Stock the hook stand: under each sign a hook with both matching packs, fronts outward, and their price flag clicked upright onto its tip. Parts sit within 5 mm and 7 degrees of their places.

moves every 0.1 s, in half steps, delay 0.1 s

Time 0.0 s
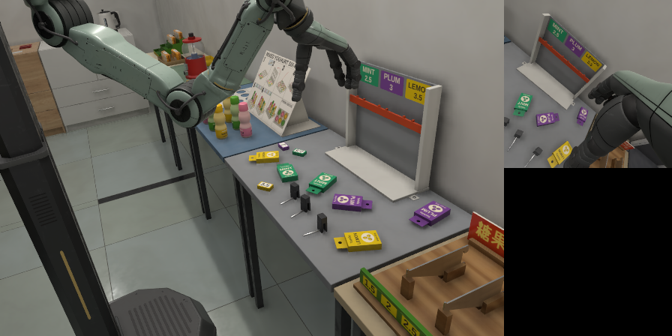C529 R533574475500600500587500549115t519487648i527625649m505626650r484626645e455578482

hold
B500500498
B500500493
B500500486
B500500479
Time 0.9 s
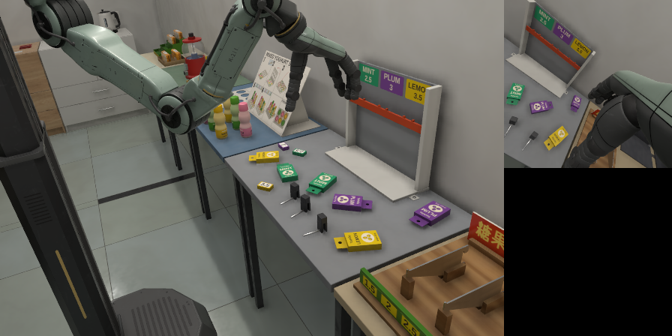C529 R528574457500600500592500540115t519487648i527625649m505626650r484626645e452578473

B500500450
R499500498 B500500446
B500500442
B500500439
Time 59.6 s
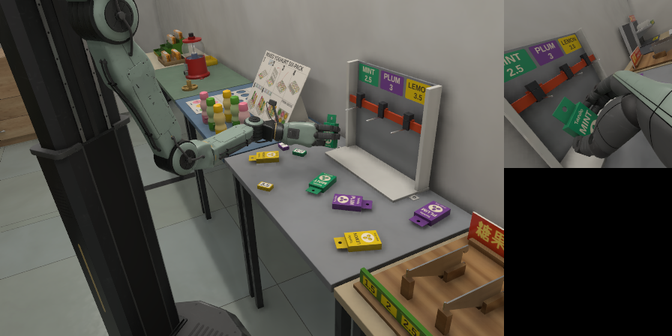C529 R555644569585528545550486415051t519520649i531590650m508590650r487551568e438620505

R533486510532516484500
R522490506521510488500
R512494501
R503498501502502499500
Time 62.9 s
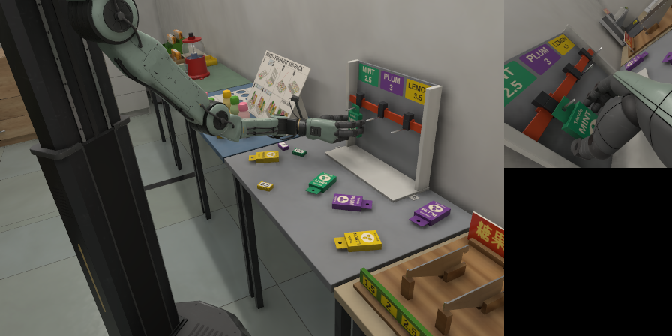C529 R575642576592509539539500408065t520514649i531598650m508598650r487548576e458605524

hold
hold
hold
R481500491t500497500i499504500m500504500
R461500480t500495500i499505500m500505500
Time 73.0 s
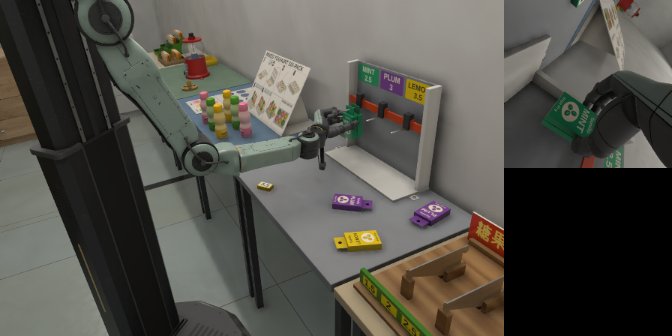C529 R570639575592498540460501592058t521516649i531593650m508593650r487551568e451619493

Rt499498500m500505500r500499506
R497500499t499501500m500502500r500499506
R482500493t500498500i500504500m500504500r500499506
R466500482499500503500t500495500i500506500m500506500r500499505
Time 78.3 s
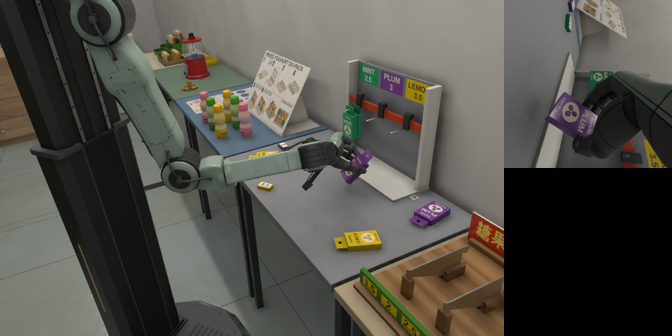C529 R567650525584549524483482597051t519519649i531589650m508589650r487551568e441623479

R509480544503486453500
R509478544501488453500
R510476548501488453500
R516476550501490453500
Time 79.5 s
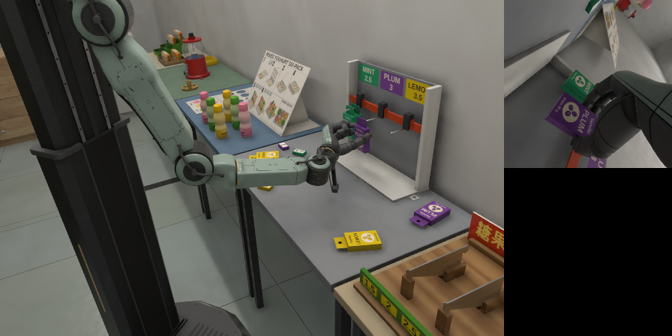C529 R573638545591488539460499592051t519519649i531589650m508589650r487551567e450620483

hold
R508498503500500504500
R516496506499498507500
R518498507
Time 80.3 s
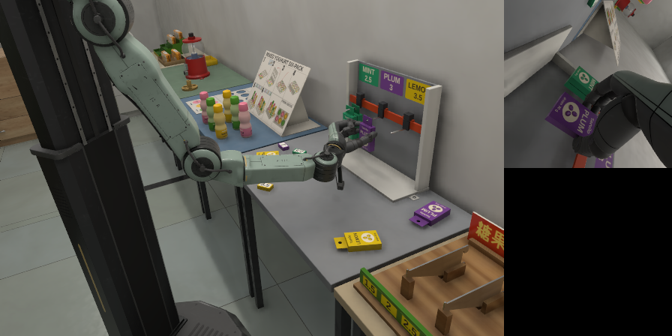C529 R578638547591491540459499591051t519519649i531589650m508589650r487551567e456618484

R535500515
R526502510
R513504505
R503502503
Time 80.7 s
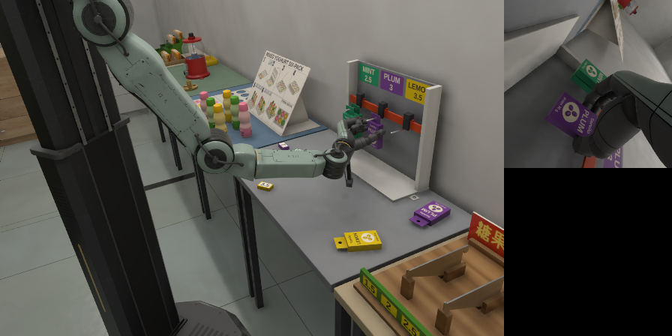C529 R585639550591491540459498591051t519519649i531589650m508589650r487551567e465613486

hold
hold
hold
R500502500t501508499i499496499m500496499
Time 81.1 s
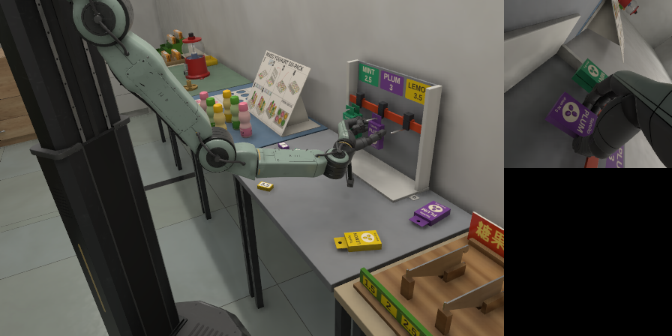C529 R586639551591492540459499591051t519519649i531589650m508589650r487551567e465613487

Rt500503500i500499500m500499500
Rt500499500i500501500m500501500
hold
Rt500499500i500501500m500501500
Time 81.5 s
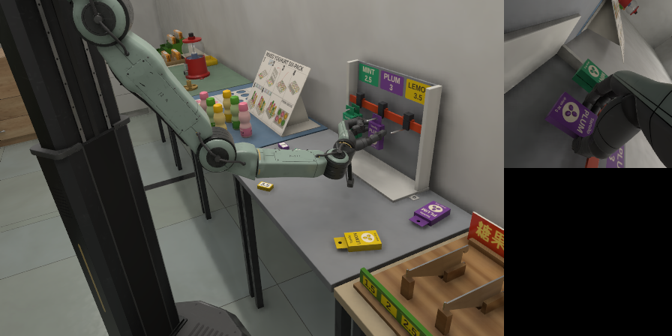C529 R586639551591492540459499591054t519517649i531590650m508591650r487551567e465613487

Ri500501500m500501500
Rt500497500i500503500m500503500
Rt500494500i500507500m500507500r500499503
Rt500496500r500497507
Rt500499500r500497508
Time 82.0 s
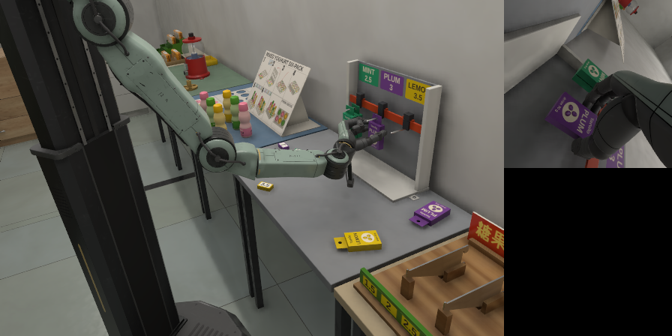C529 R586639551591492540459499591063t519513649i531595650m508596650r487551569e465613487

R499500498t500502500r500498507
R483500492t500498500i499504500m500504500r500500505
R464500483t500496500i499506500m500505500
R453496473510506502500r500500502
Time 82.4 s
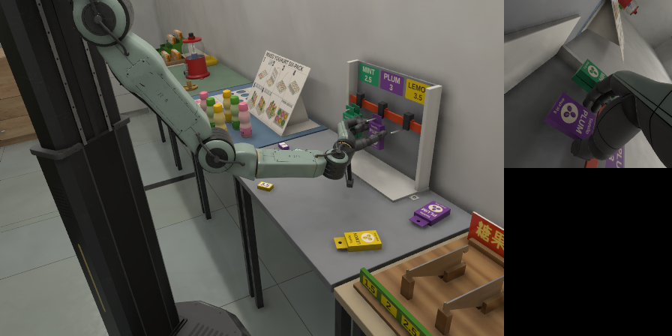C529 R584639550591492540459499591066t519513649i531598650m508599650r487548577e463614486

R450490465520512506500i500502500
R455484457533520510500r500500501
R465478450546526515500
R479480452549528516500
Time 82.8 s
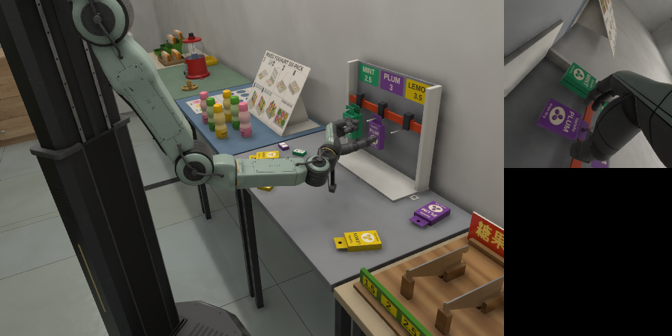C529 R573636541596492528471479593074t519509649i530603650m508603650r487548579e443622483

R491486456546528515500
R501492458543526514500
R507498462541524513500
R512502464539524513500
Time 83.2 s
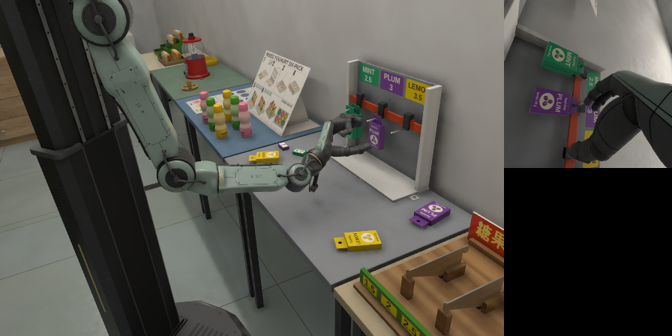C529 R572633530600497507493446584074t519509649i531603650m508603650r487548580e436624483

R513506466536522512500
R513512466533522511500
R514516463533522511500
R515518465533522511500
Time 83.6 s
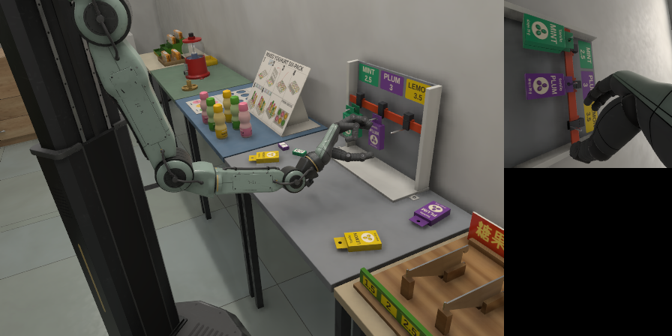C529 R575636521599507491512425565074t519509649i531603650m508603650r487548580e436624484

R515520465532524512500
R514522468532524514500
R516520467532522514500
R519518470531522515500
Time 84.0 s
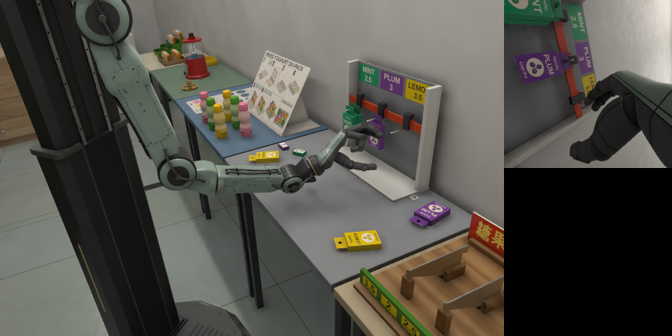C529 R577640514596519479526414544074t519509649i531603650m508603650r487548580e437623485

R521518469531524515500
R524516470531524517500
R526512471532524519500
R528510470532524519500
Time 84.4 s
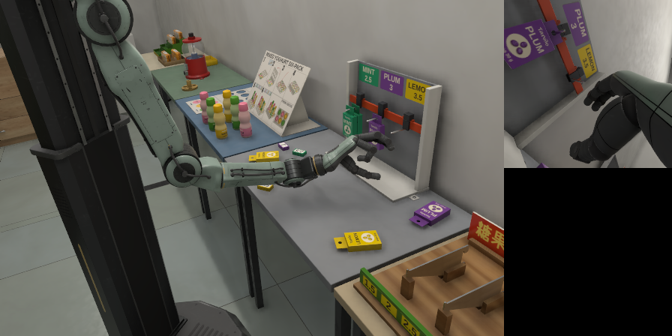C529 R582645506587538469543411513074t519509649i531603650m508603650r487548580e442622488

R527512468532524519500
R527508468533522520500
R528508470533522520500
R529506467533522520500
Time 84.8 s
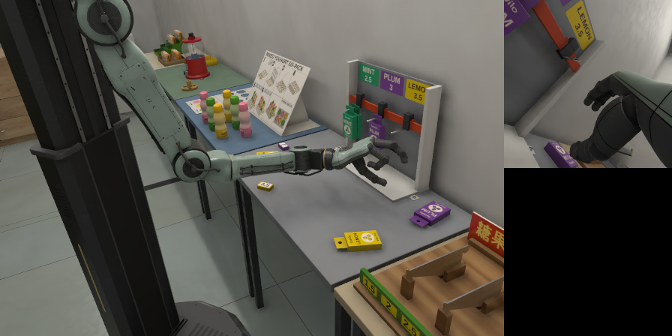C529 R587648498575558468555419482074t519509649i531603650m508603650r487548580e448620490

R531508467532522523500
R530508465535522524500
R530508463537520525500
R531508460538520527500
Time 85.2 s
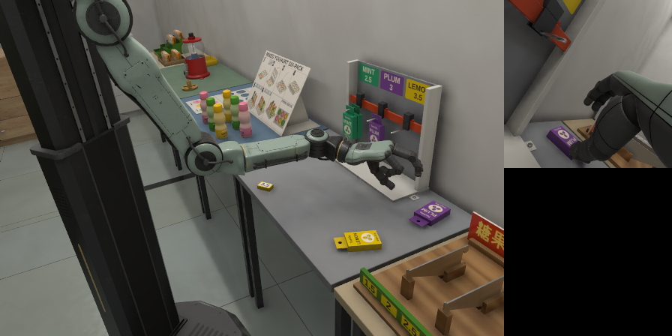C529 R593651491559577475562437453074t519509649i531603650m508603650r487548580e458616491

R534510459539522529500
R535514456542524532500
R536520458541524534500
R537524464537522534500
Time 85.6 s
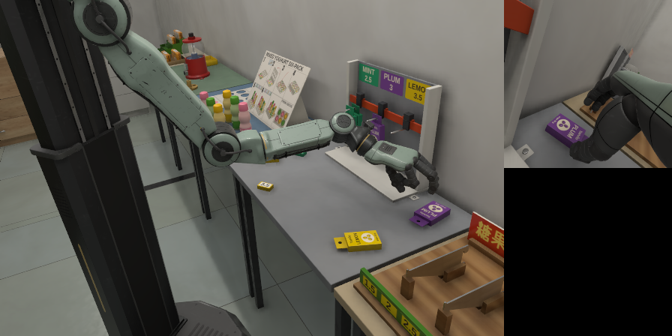C529 R600655482537593494562471427074t519509649i531603650m508603650r487548580e475607489

R529522472530518528500
R522518480522514521500
R510512489512508512500
hold
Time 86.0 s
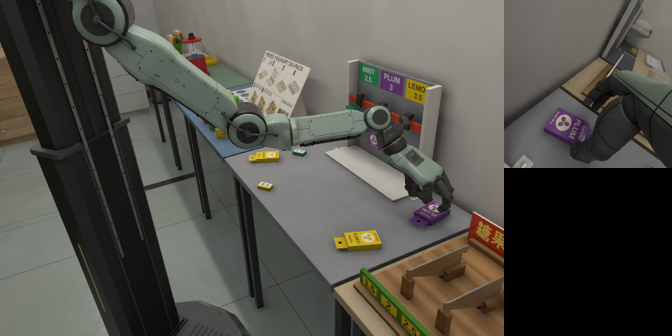C529 R605660477518598511555499417074t519509649i531603650m508603650r487548580e490595486

R499500498
R500498500500500500500
R500500500
hold
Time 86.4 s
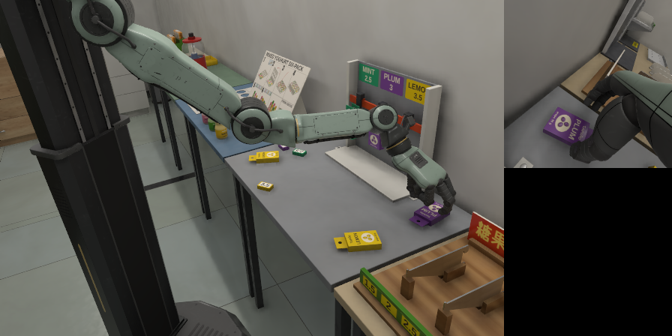C529 R605660477517598511555500416075t519509649i531603650m508603650r487548580e490595486

R500510500
R500526500
R500538500t500504500i500497500m500496500
R500542500t500505500i500495500m500495500
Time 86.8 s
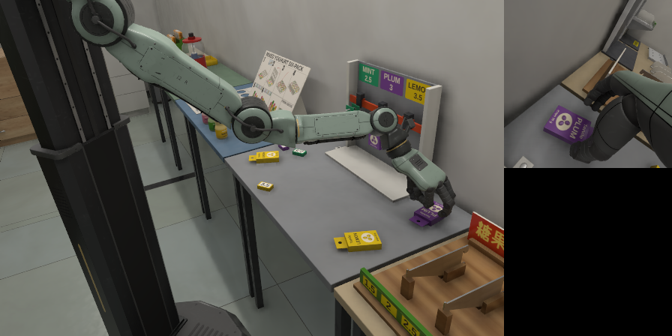C529 R605663477517598511555500416074t519509649i531603650m508603650r487548580e491594486

R500538500m500495500
R500526500t500504500i500495500m500495500
R500514500t500504500i500495500m500495500
Rt500504500i500495500m500495500
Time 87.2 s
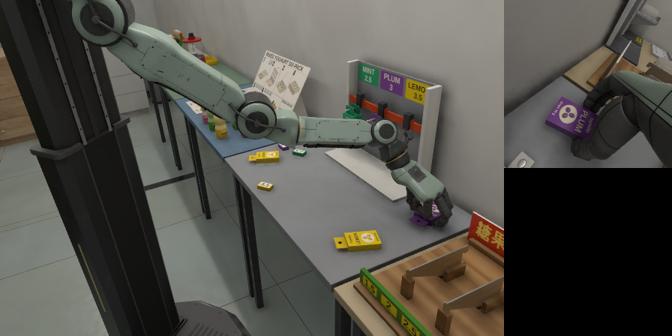C529 R605671477517598511555500416064t519514649i530598650m508597650r487548580e493591486

Rt500504500i500495500m500495500
Rt500504500i500495500m500495500
Rt500504500i500495500m500495500
Rt500501500i500499500m500499500
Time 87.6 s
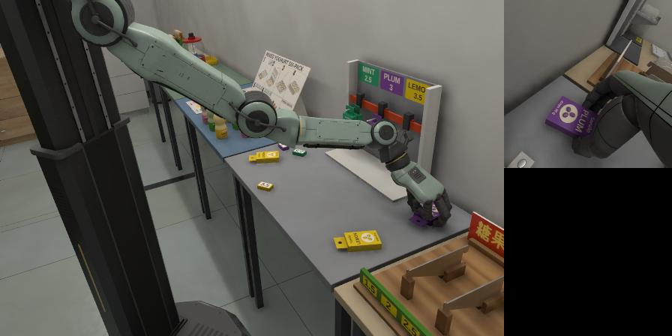C529 R605672477518598511555500416054t519518649i531591650m508591650r487548580e493591486

Rt500505499i500499499m500498499r500500499
R500486500t501509499i500497499m500497499r500500496
R500462500t501511499i500495500m499496499
R495452502494492496500i500495500r500500496
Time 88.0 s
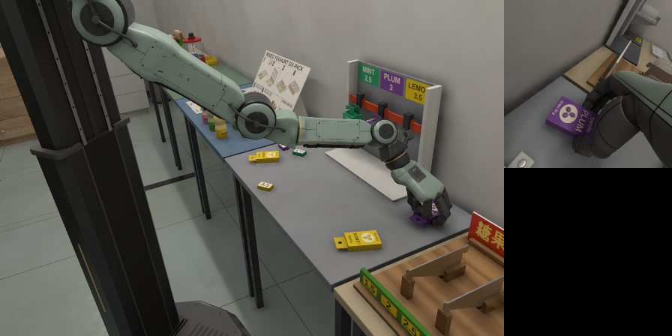C529 R605668477517598511555500416052t520520649i531591650m508591650r487548576e492593486

R484462509486482489500t500510499i499494499m500494499r500500497
R476472515483476486500i499493499r500500497
R469472525473466484500r500501497
R464474533462456478500
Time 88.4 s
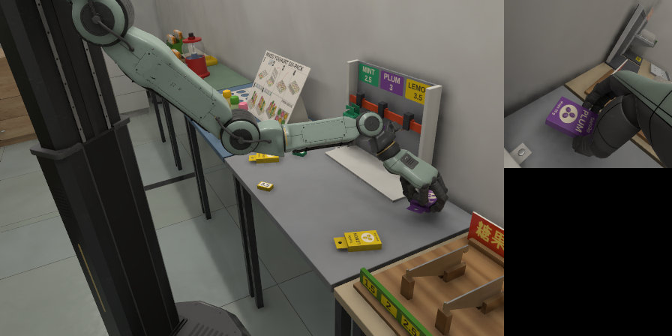C529 R601660480526597501569483429051t519520649i530590650m509590650r487549573e477605487

R464478542456452476500t501511499r500501497
R466482548455452476500
R468486551453454477500i500495499r500501497
R469490553453454477500
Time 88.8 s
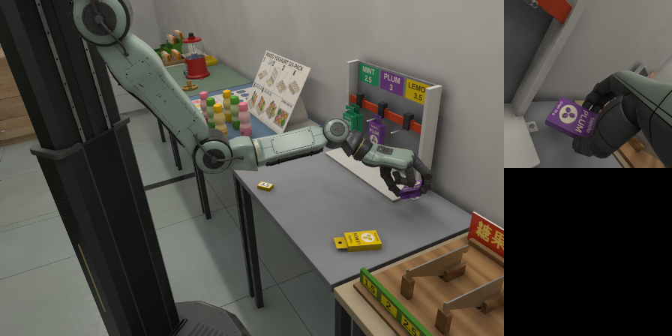C529 R594655489545587481582451469051t519520649i531590650m509590650r487550569e458616488

R470490555453452477500
R469490553455450476500r500501499
R469488553458448475500
R469488553462446473500
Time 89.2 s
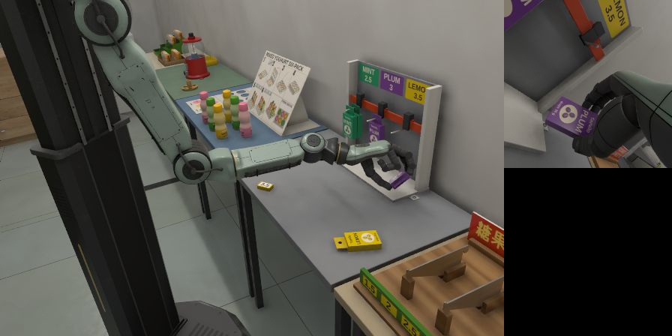C529 R589652500567569474574435519051t519520649i531590650m509590650r487551568e444622485

R471488552467444475500
R473490552474446476500
R474486549477448477500
R471486548474448476500
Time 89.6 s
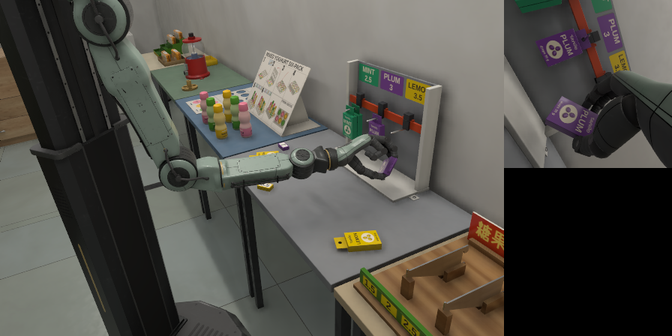C529 R583648512586551491546433558051t519520649i531590650m509590650r487551568e438623482

R472486550469450474500
R474486549463454475500
R474486551461458476500
R477488552459460477500
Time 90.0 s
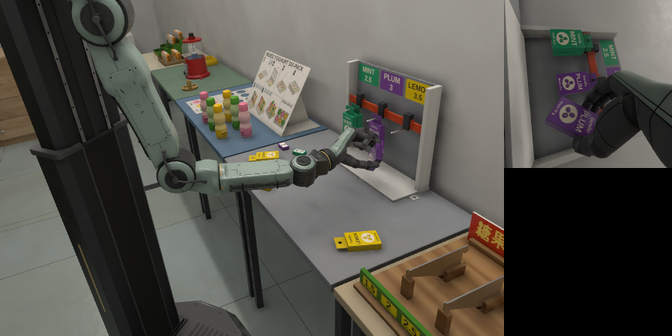C529 R577644524593534511509448585051t519520649i531590650m509590650r487551568e439623481

R480486553459460477500
R481486552456460476500
R485488550459464477500
R491488550462468479500
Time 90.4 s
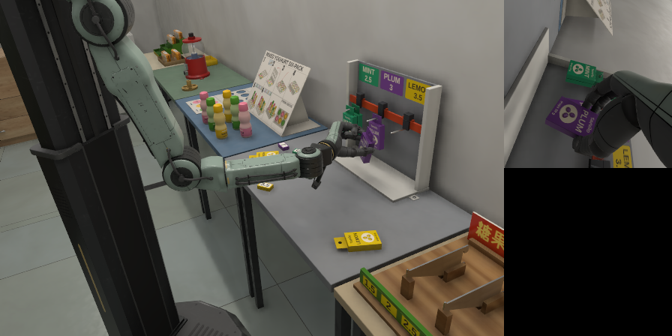C529 R574641535594524526480475595051t519520649i531590650m509590650r487551568e442622481

R496490545469472485500
R500492535475478489500
R501496522484486494500
R500496509
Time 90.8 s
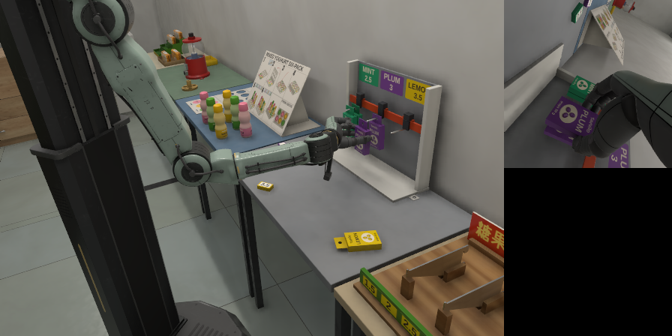C529 R573638545590520539461500592051t520520649i531590650m509590650r487551568e449620483

R499498503
hold
hold
R508498503498500501500
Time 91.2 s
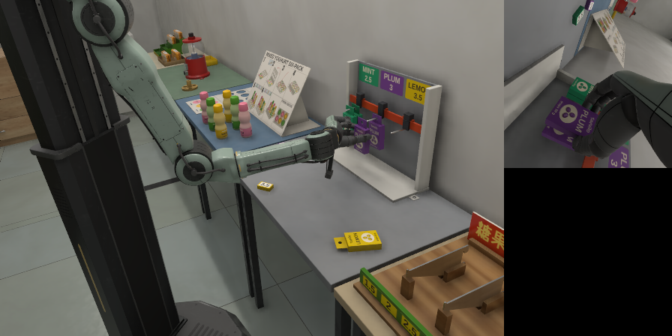C529 R573638545590521539460500592051t520520649i531590650m509590650r487551568e450620483

R517498508
R519498509499500503500
R518500507
R521498508
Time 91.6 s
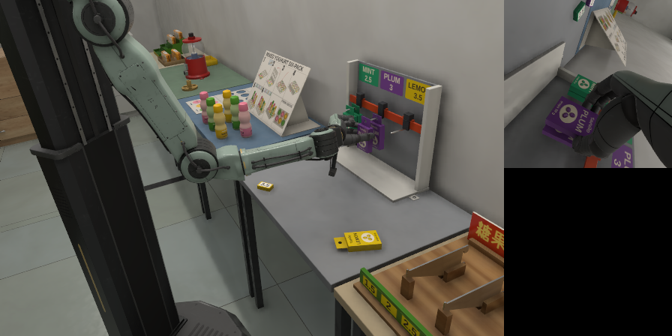C529 R577638547589522539460501592051t520520649i531590650m509590650r487551568e454618484

R521498508
R517502508
R511502506
R505502502
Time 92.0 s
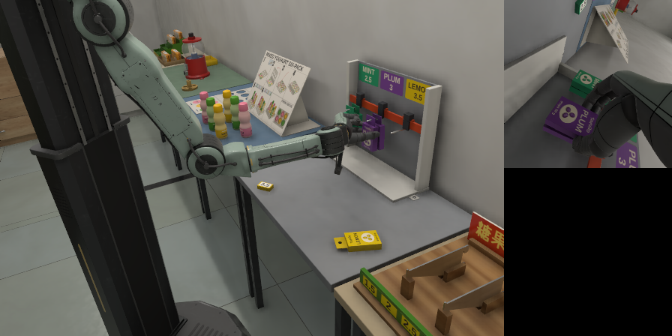C529 R581638548589522539460501592051t520520649i531590650m509590650r487551568e458617485

hold
hold
Rt501508499i499496500m500496499
R500502500t500503500i500499500m500499500
Rt500499500i500501500m500501500
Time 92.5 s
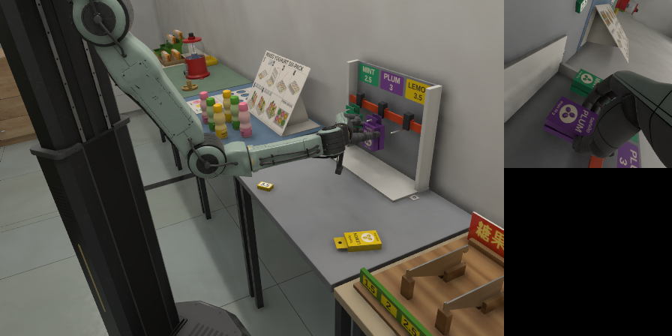C529 R581638548589522539460501592051t520520649i531590650m509590650r487551568e458617485

hold
Rt500499500i500501500m500501500
Ri500501500m500501500
Rt500497500i500503500m500503500
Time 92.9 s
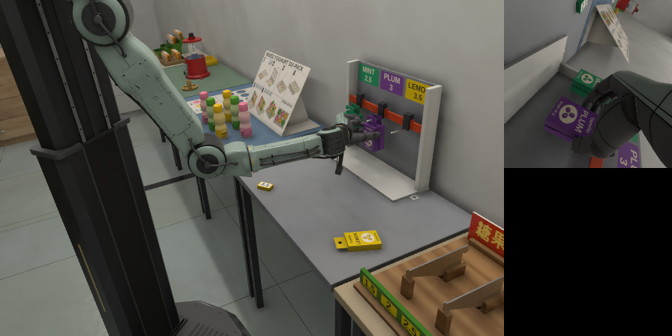C529 R581639548589522539460501592055t520517649i531592650m509592650r487551568e458617485

Rt500494500i500506500m500507500r500499503
Rt500496500r500498507
Rt500499500r500497508
Rm499500500r500498507
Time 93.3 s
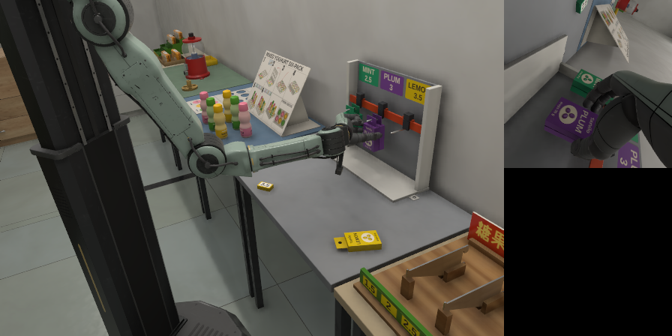C529 R581639548589522539460501592066t519513649i531597650m509598650r487549574e458617485

R486500493t500498500i500504500m499503500r500499505
R467500484t500495500i500506500m500505500
R455502467498502505500t500496500r500500502
R456506450497502512500
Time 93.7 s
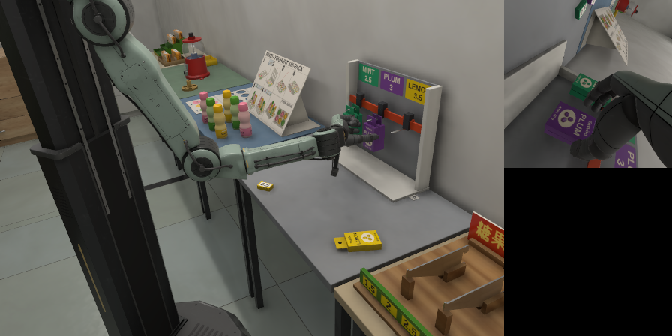C529 R575639545589524538461501592073t519510649i531603650m508602650r487548579e452619484

R463514427495504524500
R474522402493506538500
R480528386492508547500
R484528380490512552500
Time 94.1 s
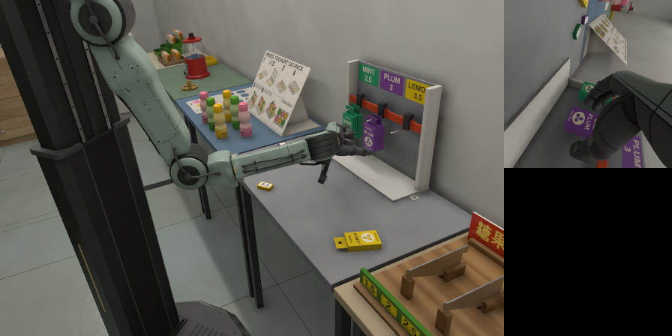C529 R567644524581548533465495593074t519510649i531603650m508603650r487548579e448621478

R484526380487512554500
R487526381487512554500
R489526380488514556500
R488526379486516557500
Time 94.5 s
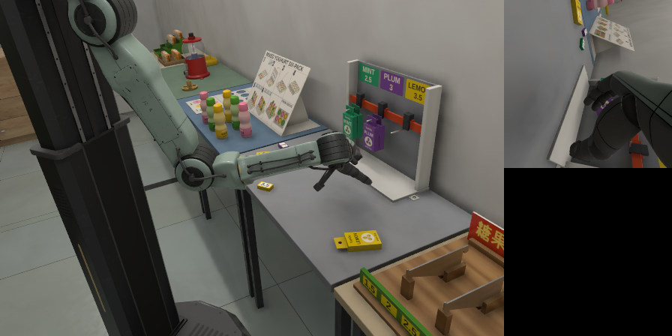C529 R563651501562575523475491596074t519510649i531603650m509603650r487548579e454618474

R486524379484516557500
R484524380484516557500
R483522387484514553500
R484520395486514548500
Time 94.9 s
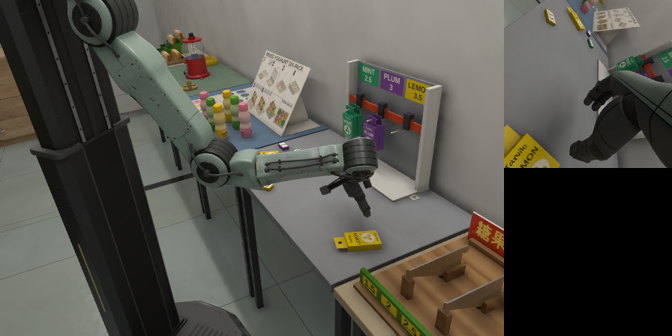C529 R557658471523597507491495599074t519510649i531603650m509603650r487548580e470609462

R487514416487512541500
R489510439490508531500
R494504466495504518500
R496500486496502506500
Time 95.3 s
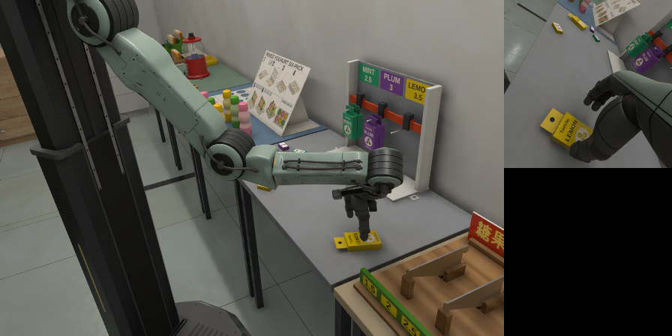C529 R553661457500600501498499600074t519510649i531603650m509603650r487548580e479602456

hold
hold
hold
hold
R502500499
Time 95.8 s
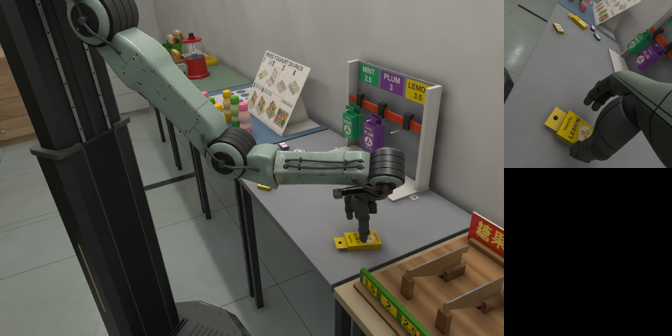C529 R553661457500600500498500600074t519510649i531603650m509603650r487548580e478602456

R502502499
hold
hold
R500516500
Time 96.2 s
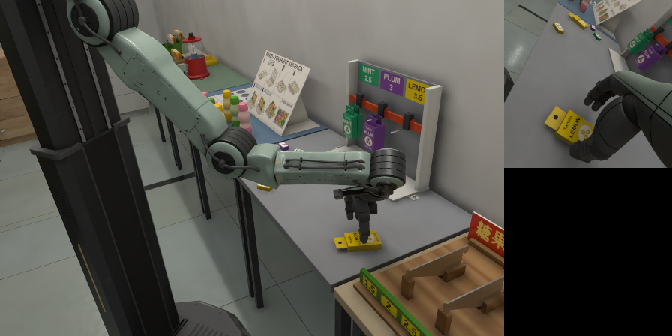C529 R553661457500600500498500600074t519510649i531603650m509603650r487548580e479601456

R499532503t500501500i500499500m500498500
R499540503500502500500t500505500i500495500m500495500
R500542500
R499534498i500495500m500495500
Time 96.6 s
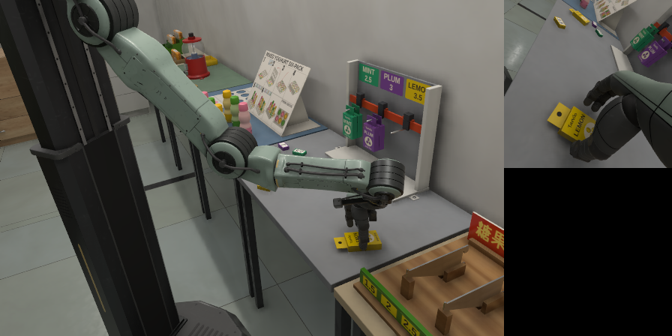C529 R553670457500600500499500600067t520513649i531599650m508599650r487548580e479601456

R499520498t500503500i500495500m500495500
R500508500t500503500i500495500m500495500
R500502500t500503500i500495500m500495500
Rt500504500i500495500m500494500
